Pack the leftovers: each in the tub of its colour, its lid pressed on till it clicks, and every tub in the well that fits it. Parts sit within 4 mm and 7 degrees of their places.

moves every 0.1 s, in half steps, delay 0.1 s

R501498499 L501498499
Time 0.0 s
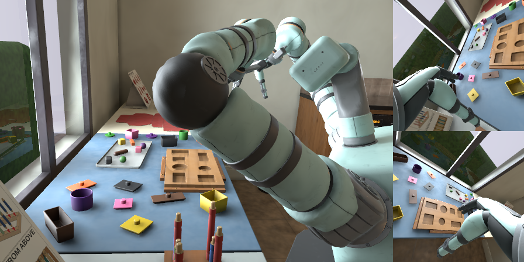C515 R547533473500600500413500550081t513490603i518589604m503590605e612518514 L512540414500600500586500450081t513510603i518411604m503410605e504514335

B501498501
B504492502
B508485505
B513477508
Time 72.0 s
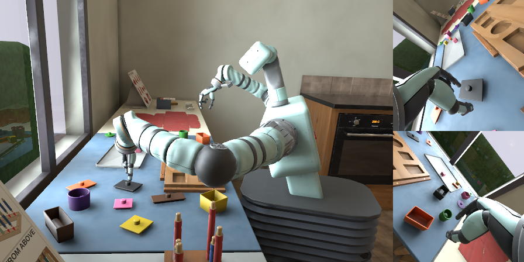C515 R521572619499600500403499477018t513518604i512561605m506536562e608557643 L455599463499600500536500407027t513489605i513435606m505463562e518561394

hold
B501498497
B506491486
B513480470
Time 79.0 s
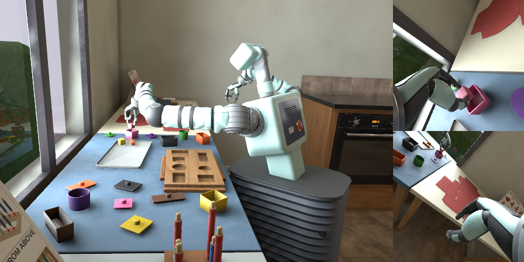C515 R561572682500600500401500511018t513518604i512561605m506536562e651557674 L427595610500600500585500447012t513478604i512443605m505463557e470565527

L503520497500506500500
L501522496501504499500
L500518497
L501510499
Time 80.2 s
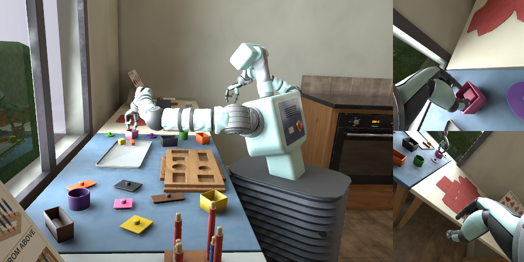C515 R561572682500600500401500511018t513518604i512561605m506536562e651557674 L427601610501600500583500445016t513481604i513441605m505463557e470568526

Lt500502500m500500503
Lm500500504
L501494496i500499500
L501482496
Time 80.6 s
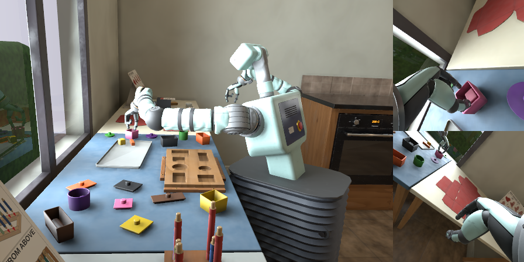C515 R561572682500600500401500511018t513518604i512561605m506536562e651557674 L427601610501600500583500445019t513482604i513439605m505464561e470568526

L501468499m500500501
L501464499
L501468499
L500478497
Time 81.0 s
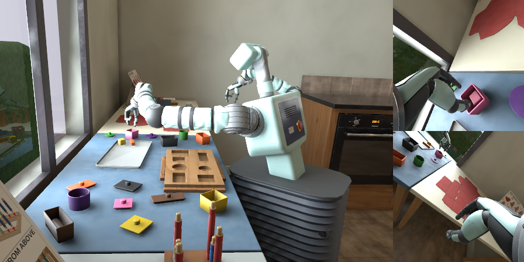C515 R561572682500600500401500511018t513518604i512561605m506536562e651557674 L427595610501600500583500445019t513483604i513438605m505464562e470566527

hold
hold
hold
Lt504499500i500497500m500500501
Lt525487498i500483499m499500512
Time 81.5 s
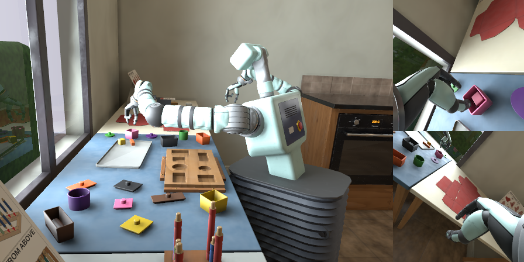C515 R561572682500600500401500511018t513518604i512561605m506536562e651557674 L427593610501600500583500445019t513483604i513438605m505464562e470564527

Lt541469488i503460491m498476538
Lt540453474i507451482m498432537
Lt518446463i508462480m499414513
Lt494455467i507480484m500433490
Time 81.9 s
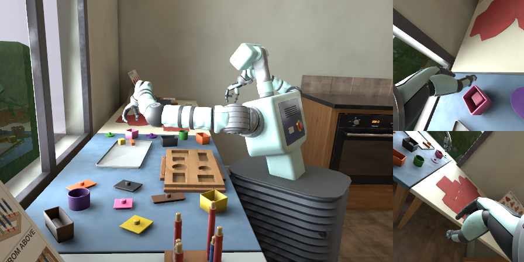C515 R561572682500600500401500511018t513518604i512561605m506536562e651557674 L427594610501600500583500445027t559449589i517394595m503424606e470564527

Lt488475481i504492491
Lt492492496i501500499m500492494
Lt497506505i496516512m500515509
Lt494518510i493543521m500556513
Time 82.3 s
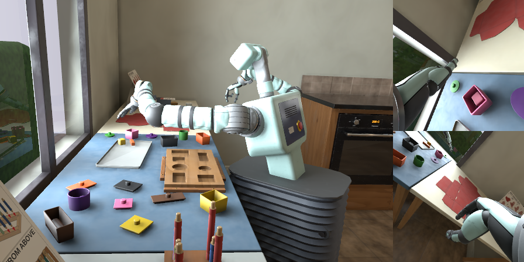C515 R561572682500600500401500511018t513518604i512561605m506536562e651557674 L427594610501600500583500445022t551416565i521385588m503377591e470564527

Lt485529509i494564515m501581486
Lt475536500i498556505m502567464
Lt475532494i500533497m502533463
Lt484520494
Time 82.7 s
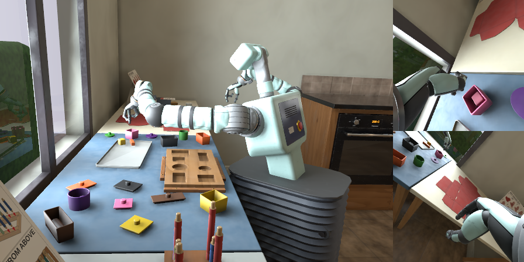C515 R561572682500600500401500511018t513518604i512561605m506536562e651557674 L427594610501600500583500445000t532447573i515452607m504460577e470564527

Lt491511496i500502500m500503493
Lt496504499i499499501m500500495
L500504497t497502499i500502499
L494518497499500501500i500503499
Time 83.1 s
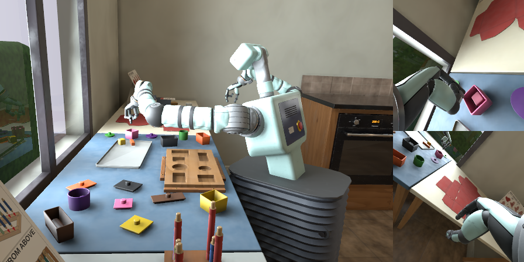C515 R561572682500600500401500511018t513518604i512561605m506536562e651557674 L427594610500600500583500445000t519462568i514457605m505464564e470564527

L489526497
L486524497
L492516497
hold
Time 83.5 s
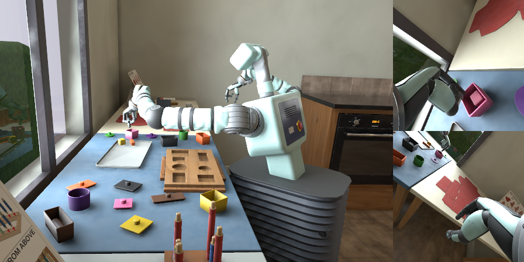C515 R561572682500600500401500511018t513518604i512561605m506536562e651557674 L425599610500600499583500445000t517462568i514460605m505463562e470567528

hold
hold
L500506497
L501514499
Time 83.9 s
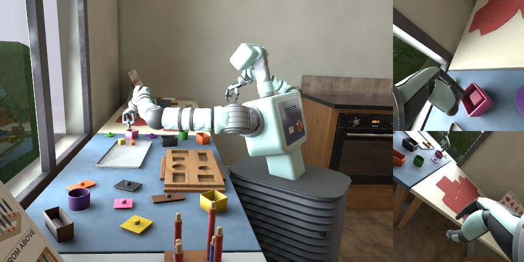C515 R561572682500600500401500511018t513518604i512561605m506536562e651557674 L425600610500600499583500445000t517462568i514460605m505463562e470567528

L503516497
L503514497
L501512496
L501510499
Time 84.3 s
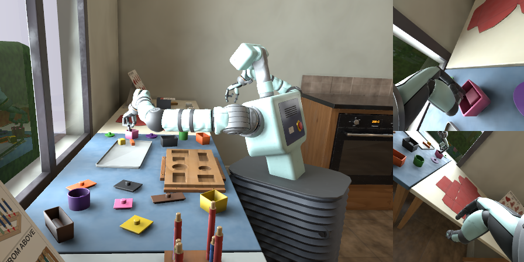C515 R561572682500600500401500511018t513518604i512561605m506536562e651557674 L425604610500600499583500445000t517462568i514460605m505463562e470569527

L501506499489500497500
L501502499477500494500
L501500499473500496500
L501500499476500496500
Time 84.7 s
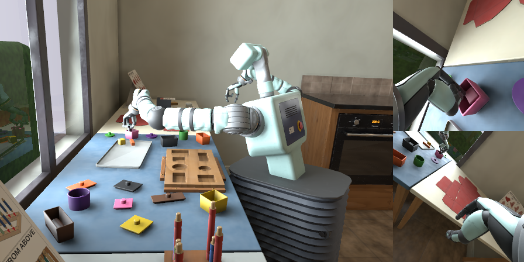C515 R561572682500600500401500511018t513518604i512561605m506536562e651557674 L425605610502599489583492445000t517462568i515461604m505463562e471569532

L500500497484500496500
L500498497
L501484496506500503500
L503468497516500504500
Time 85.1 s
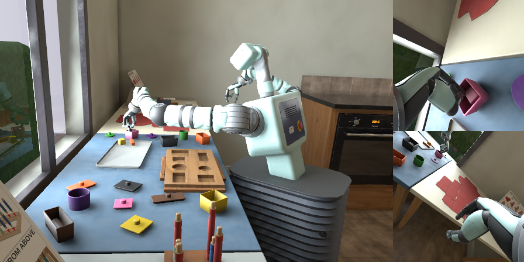C515 R561572682500600500401500511018t513518604i512561605m506536562e651557674 L425605610504598480583485446000t517462568i515461604m505463562e473567538

L508456494518500504500
L516450493518500504500
L516456493517500503500
L516470493517500503500
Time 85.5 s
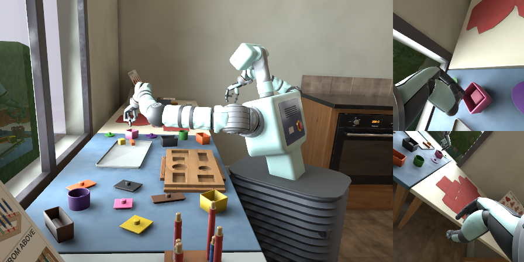C515 R561572682500600500401500511018t513518604i512561605m506536562e651557674 L427596610501600493583496445000t517462568i514460604m505463562e471565531

L510484493
L503494494504500499500
L501496499
hold
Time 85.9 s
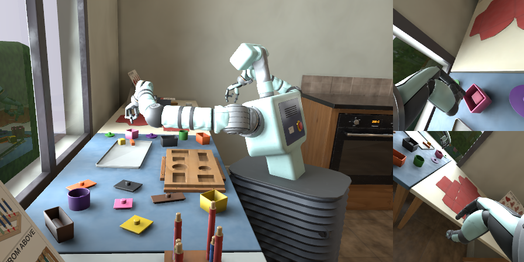C515 R561572682500600500401500511018t513518604i512561605m506536562e651557674 L428593609500600500583500445000t517462568i514460604m505463562e470565526

hold
hold
L511512500
L521526501
L523528500
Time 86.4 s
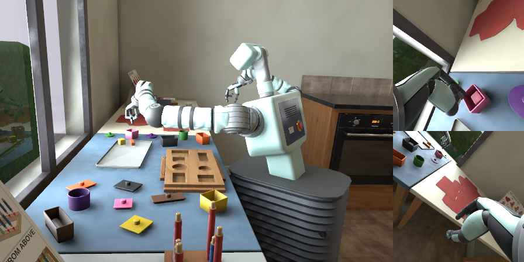C515 R561572682500600500401500511018t513518604i512561605m506536562e651557674 L429595610500600500583500444000t517462568i514460604m505463562e470566526

L520524500
L511512500
L504500499
hold
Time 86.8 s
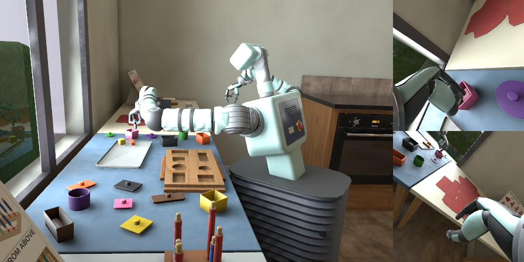C515 R561572682500600500401500511018t513518604i512561605m506536562e651557674 L433600610500600500583500445000t517462568i514460604m505463562e470568525

hold
L501504499
L501512499
L503516497e501504501
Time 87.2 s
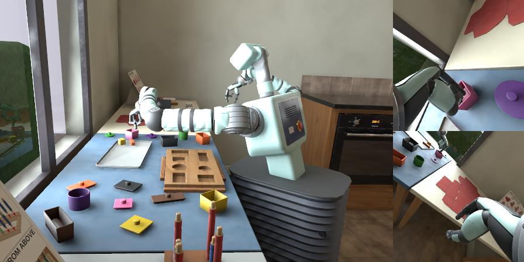C515 R561572682500600500401500511018t513518604i512561605m506536562e651557674 L433601611500600500583500444000t517462568i514460604m505463562e470569525

L503516497
L500514497
L501512499500500503500
L503504497501500513500
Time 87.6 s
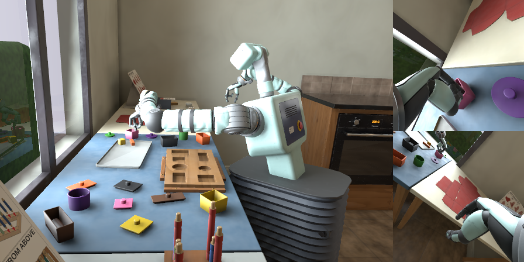C515 R561572682500600500401500511018t513518604i512561605m506536562e651557674 L433605611500600500583500445000t517462568i514460604m505463562e470570525

L504500496501500521500
L503500497501500524500
L504502499501500524500
L506502497501500524500
